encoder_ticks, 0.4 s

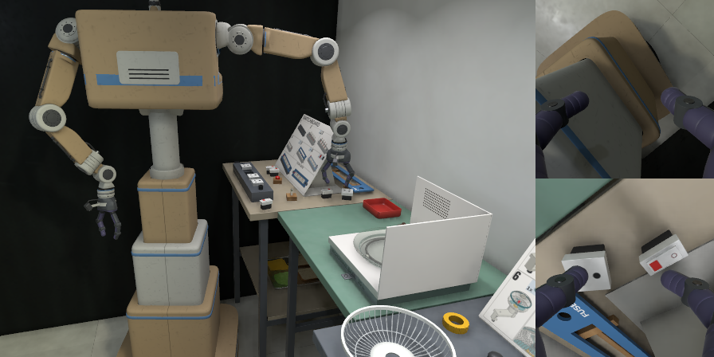R joints 4 88 -99 77 15 7 24, 52 -661 938, 17 -6 -98, 37 93 1, 59, tips 0 -38 146, 0 37 147. L joints -30 18 -41 73 -2 -46 -77, -56 224 757, -18 -2 -98, 53 84 -11, 58, tips 0 38 146, 0 -37 147. Torso joints 755. Base. Camera -1364 -357 1454, 94 -2 -34, -1 -100 1
2092,3046,921,2928,2216,2123,2326,59,0,-38,146,0,37,147,1711,2258,1577,2880,2030,1530,1173,58,0,38,146,0,-37,147,755,0,0,2048

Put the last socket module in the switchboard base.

2037,2955,912,2675,2340,2263,2331,58,0,-38,146,0,37,147,1711,2259,1578,2879,2029,1530,1173,59,0,38,146,0,-38,147,755,0,0,2048
